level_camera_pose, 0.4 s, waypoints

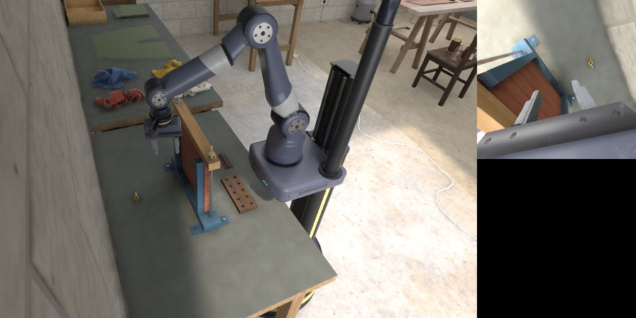R -192 719 833, 4 100 4, -99 4 -15, 58. Base. Camera 1789, 5 67 75, 100 -7 0
R452680458504600504401504485058 B500500500

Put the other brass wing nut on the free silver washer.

R431710463504600503402504481058
